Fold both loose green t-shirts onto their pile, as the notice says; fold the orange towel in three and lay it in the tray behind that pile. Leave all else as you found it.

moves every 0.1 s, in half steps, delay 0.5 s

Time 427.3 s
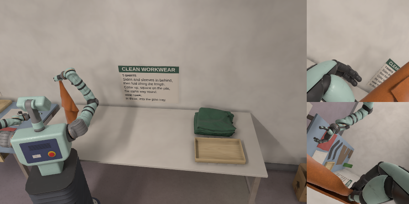C534 R298712668460543581410500456000t513534605i518541605m503541606e364756642 L248780656600505504504500400045t513490604i518432605m504432605e168761571

R506498496500468500500 L510498499500506500500
R506498494500468500500 L510498499500506500500
R506498494500468500500 L508496498500506500500
R508496494500468500500 L508496498502506500500
R508496494500468500500e488484501 L510498497502506500500
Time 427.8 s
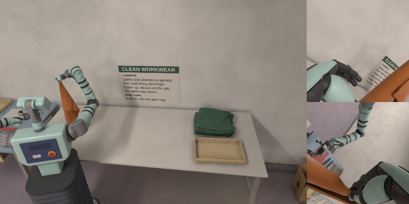C534 R299712666436543563430500429000t513534605i518541605m503541606e364757642 L250780656600505498498500400045t513490604i518432605m504432605e169759574

R506498494500468500500 L510498499500506500500
R504498494500468500500 L508496498500506502500
R504498494500472500500 L508496498500506502500
R504498496500484500500
R504496496502494500500
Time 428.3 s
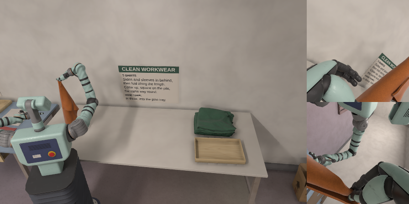C534 R300712665419543541455499411000t513535605i518541605m503541606e362755642 L253780656600505492492500400045t513490604i518432605m504432605e170759577

hold
hold
hold
hold
R500500498
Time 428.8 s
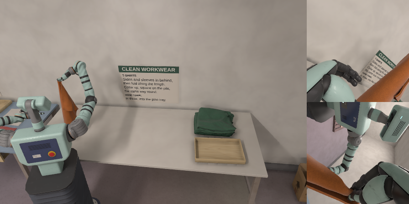C534 R301712664413543524473499404000t513535605i518541605m503541606e361751642 L254780656599505488488500401045t513490604i518432605m504432605e171758579

R500500498
L502498498
hold
hold
hold
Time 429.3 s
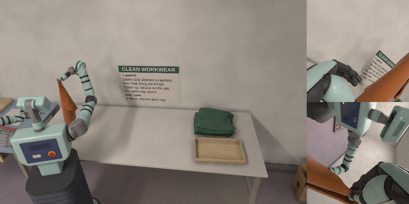C534 R301712664413543524473500404000t513535605i518541605m503541606e361751642 L254780656599505488488500401045t513490604i518432605m504432605e171757579

hold
hold
hold
hold
hold
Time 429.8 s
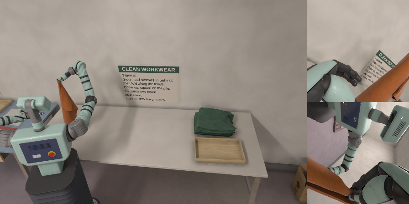C534 R300712664413543524473500404000t513535605i518541605m503541606e361751642 L254780656599505488488500401045t513490604i518432605m504432605e171758579

hold
hold
hold
hold
hold
